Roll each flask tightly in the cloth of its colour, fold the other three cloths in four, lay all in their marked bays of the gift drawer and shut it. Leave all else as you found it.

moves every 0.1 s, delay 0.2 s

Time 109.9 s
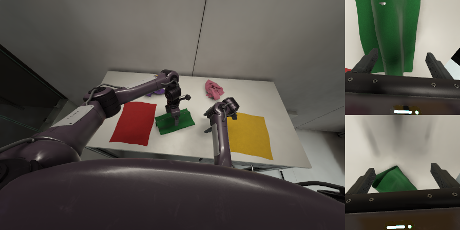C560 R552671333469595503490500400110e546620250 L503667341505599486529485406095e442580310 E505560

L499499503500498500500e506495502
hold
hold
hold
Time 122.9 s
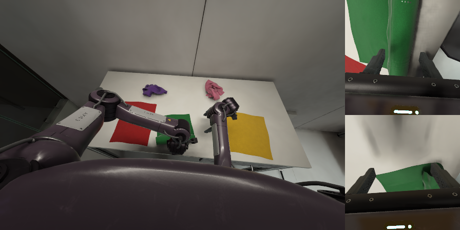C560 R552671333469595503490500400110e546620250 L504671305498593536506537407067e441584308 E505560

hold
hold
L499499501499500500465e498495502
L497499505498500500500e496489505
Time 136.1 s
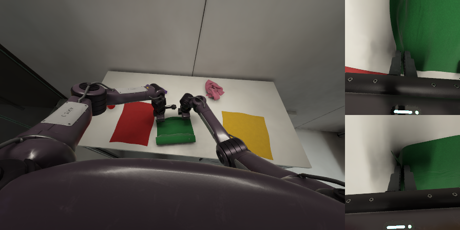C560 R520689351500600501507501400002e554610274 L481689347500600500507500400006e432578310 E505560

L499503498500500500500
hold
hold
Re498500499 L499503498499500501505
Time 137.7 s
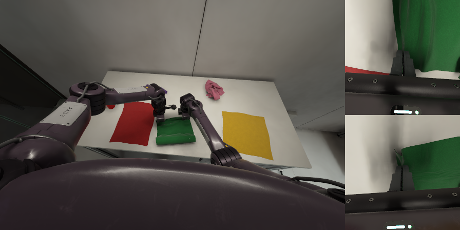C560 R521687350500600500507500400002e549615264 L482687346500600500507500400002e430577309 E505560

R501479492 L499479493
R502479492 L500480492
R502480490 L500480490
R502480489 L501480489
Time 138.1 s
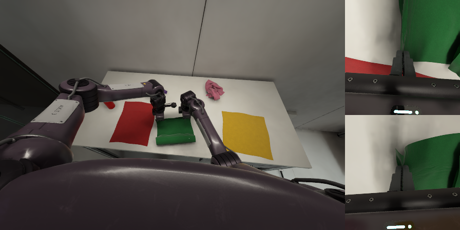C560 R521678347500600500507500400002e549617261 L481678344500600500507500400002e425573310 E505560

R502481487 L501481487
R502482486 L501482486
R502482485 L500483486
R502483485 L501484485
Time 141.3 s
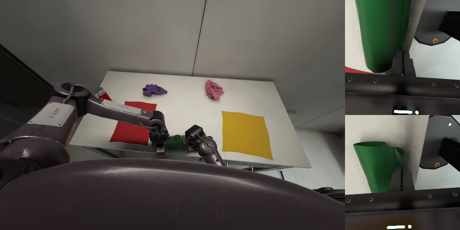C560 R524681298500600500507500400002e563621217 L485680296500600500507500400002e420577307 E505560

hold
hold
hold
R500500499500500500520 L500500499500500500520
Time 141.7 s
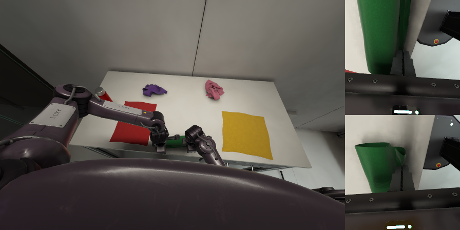C560 R524682299500600500507500400002e563621217 L485682297500600500507500400002e420577307 E505560

R500500496 L500500496
R501500493 L500499493
R501500491 L500499491
R501499490 L500500490
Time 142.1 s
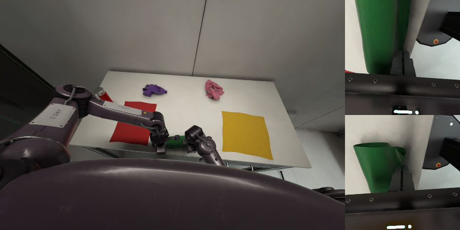C560 R524683298500600500507500400002e563621216 L485682295500600499507499400005e420577307 E505560

R501499489 L501499489
R500499489 L502499489
R500499490 L502499489
R501497490 L501497490
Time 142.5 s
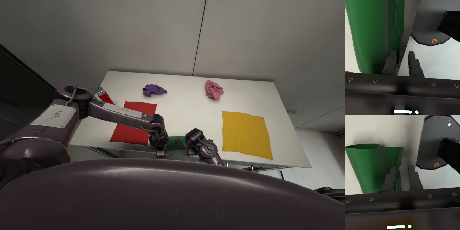C560 R525682294500600500507500400022e565620213 L485682291500600500507500400022e420579307 E505560

R501493492 L500492492
R500488494 L500488494
R500483496 L500483497
R500479499 L500479499
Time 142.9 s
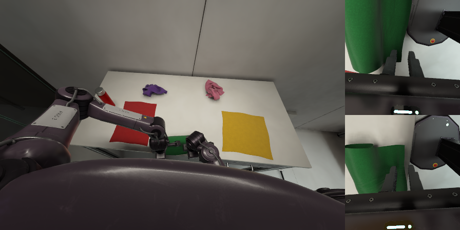C560 R525679290500600500507500400022e567619210 L485679288500600500507500400022e420578307 E505560

R500480502 L500480501
R500484503 L500484503
R500491501 L500491502
hold
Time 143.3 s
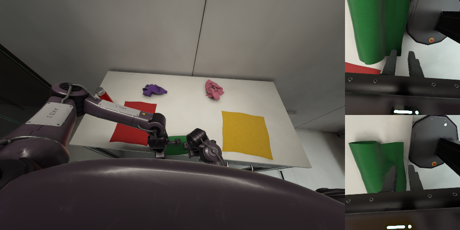C560 R525671291500600500507500400022e564619210 L485671289500600500507500400022e419575308 E505560

hold
hold
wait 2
R499500500 L500500500
hold
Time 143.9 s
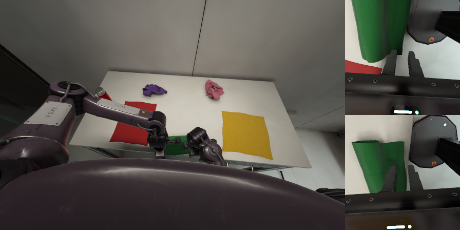C560 R525671291500600500507500400022e564619210 L485670289500600500507500400022e419575308 E505560

L500500499
hold
hold
R502499500 L501499501500500500540
R505499501500501500500 L503499504500500500540
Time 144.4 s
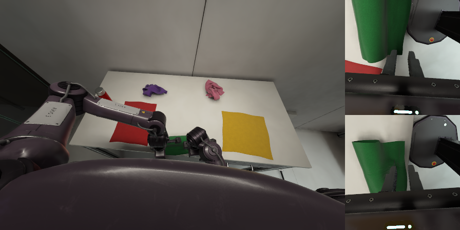C560 R525671291500600500507500400022e564619210 L485670289500600500507500400022e419575308 E505560

R509499501500502500500 L506499508500500500540
R513499502500502500500 L508499511500499501540
R518499503500502500500 L511499515501499501540
R522500503500503500500 L515499518501500500540
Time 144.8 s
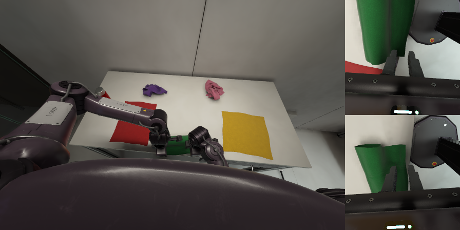C560 R529670292500600500505500400022e563619209 L487670293500600499508499400033e421574309 E505560

R524500504500503500500 L517499519500500500534
R525499506501503499500 L518500517
R525499506501504499500 L517501515e517497505
R525500505500504500500 L516501513
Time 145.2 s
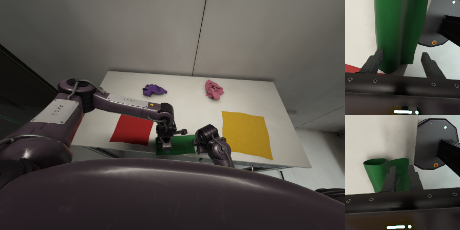C560 R539670295500600500500500400022e559618207 L495670301499600499508500400082e427574311 E505560

R525501504500504500500 L516503511
R525502505500504499500 L515506509
R525502505500504499500 L511508507
R524502504500503500500 L507511504
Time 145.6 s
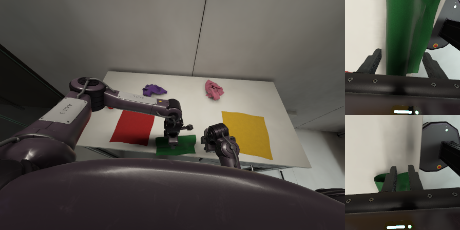C560 R550671297500600500494500400022e554619207 L502672307499600500508500400082e435575312 E505560

R518502503500502500500 L503517501
R512502501 L500522499
R508501500 L499520499
R506501500 L499516498
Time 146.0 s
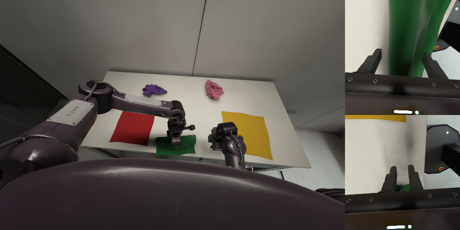C560 R559673299500600500491499400022e551619209 L504680308499600499508500400082e438578311 E505560

R504501500 L499510499
L500506499
R500499500
L499500499
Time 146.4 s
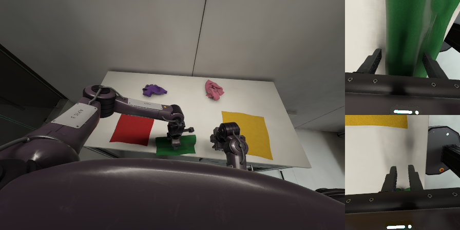C560 R561673299500600500491500400022e551619210 L504685308499600500508500400082e439581310 E505560

hold
hold
hold
hold
hold
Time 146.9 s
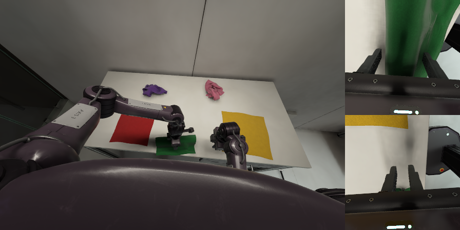C560 R561673299500600500491500400022e551619210 L503685308499600500508500400082e439581310 E505560

L499499499
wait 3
L500500499501500500495
hold
hold
L499499499500500500495
L499499499500500500495
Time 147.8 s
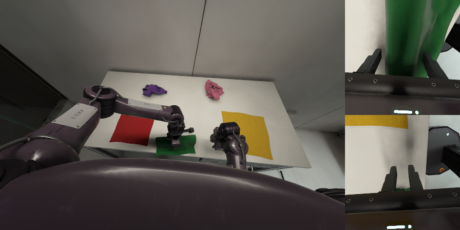C560 R561673299500600500491500400022e551619210 L504685308499600500508501400077e439581310 E505560

L499499499500500500495
L500499499500500500495
L500499499500500500495
L499500499500500500495
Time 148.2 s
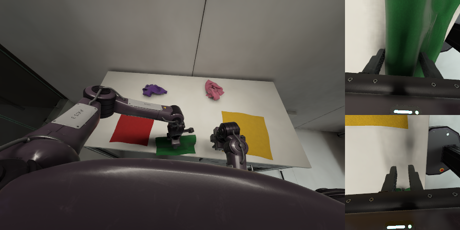C560 R561673299500600500491500400022e551619210 L503685308499600500508500400066e438581310 E505560

L499500499500500499495
L499500499500500500495
L500499499500500500495
hold
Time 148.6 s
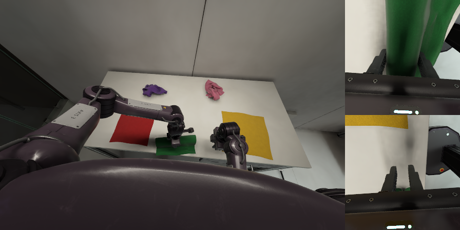C560 R561673299500600500491500400022e551619210 L503685308500600500508500400058e438581310 E505560

hold
L499499499500500500495
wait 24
L500497499
L500494499
L500490500
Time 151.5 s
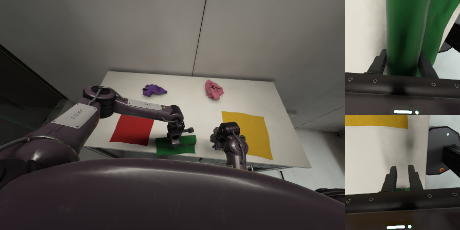C560 R561673299500600500491500400022e551619210 L503685308499600500508500400057e438581310 E505560

L500486500
L500480500e497489505
L499477501500499500500e496487506
L498480502500494500500e494492503
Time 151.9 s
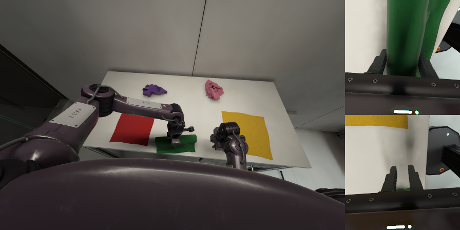C560 R561673299500600500491500400022e551619210 L504680308500600500508500400057e437578311 E505560

L496484503500489500500e493495501
L492487505500486500500e490496500
L488490506500485500500e485497499
L485491508500485500504e484496499
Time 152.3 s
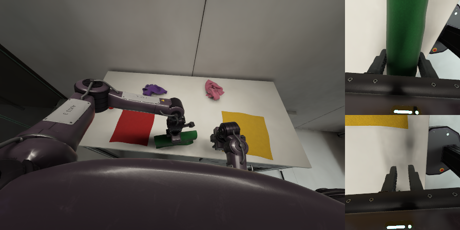C560 R561673299500600500491500400022e551619210 L502672310500600500520500402057e434575312 E505560

L481492509500485500500e482495498
L480492509500484500500
L479494509500484500500
L478495509500485500500
